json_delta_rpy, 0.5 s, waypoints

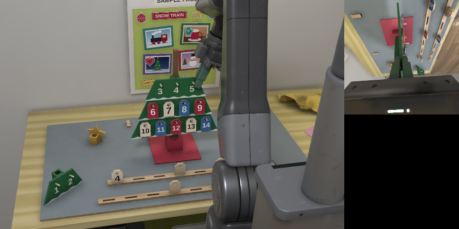R 544 -26 245, 0 38 -92, -100 0 0, 5. Base. Camera -545 274 838, 83 -17 -53, -19 -98 1

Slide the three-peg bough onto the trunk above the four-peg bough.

{"arm": {"position": {"x": 0.1, "y": 0.5, "z": -0.7}, "rotation": {"roll": -0.4, "pitch": -0.2, "yaw": 0.0}, "grip": 0.19}}
